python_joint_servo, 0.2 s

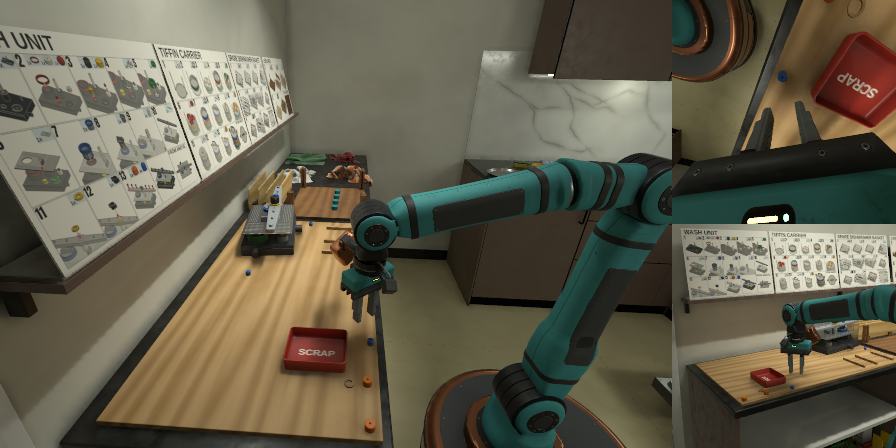R joints -4 -14 117 -2 76 58, 513 24 75, 2 -3 -100, 80 60 0, 31. Camera 574 646 579, 1 -91 -42, -100 -2 2
arm.servo_j([-0.071, -0.242, 2.038, -0.037, 1.324, 1.013])
arm.gripper.move(0.031)

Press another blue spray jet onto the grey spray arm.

arm.servo_j([-0.122, -0.254, 2.075, -0.004, 1.315, 1.028])
